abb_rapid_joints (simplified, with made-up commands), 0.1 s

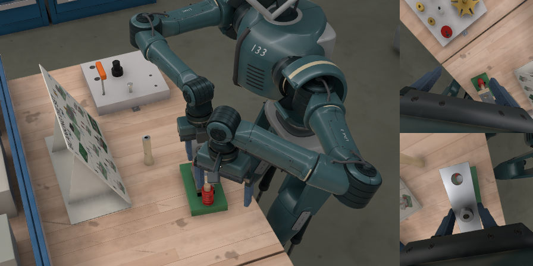R joints 94 -6 -91 97 -87 88 21, 310 122 140, 0 1 -100, -99 15 0, 50. L joints 100 82 -77 120 -76 108 -98, 338 360 243, -1 -2 -100, 66 -75 1, 110. Torso joints 421. Base. Camera 708 1308 1343, -24 -70 -67, -94 34 -3
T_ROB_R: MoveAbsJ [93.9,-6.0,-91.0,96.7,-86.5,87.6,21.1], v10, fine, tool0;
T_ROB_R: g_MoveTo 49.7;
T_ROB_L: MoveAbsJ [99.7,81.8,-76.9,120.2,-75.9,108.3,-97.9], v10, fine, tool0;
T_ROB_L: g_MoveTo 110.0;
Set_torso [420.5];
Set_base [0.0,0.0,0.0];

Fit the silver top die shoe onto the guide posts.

T_ROB_R: MoveAbsJ [93.8,-6.1,-91.1,96.8,-86.7,87.5,21.2], v20, fine, tool0;
T_ROB_R: g_MoveTo 39.7;
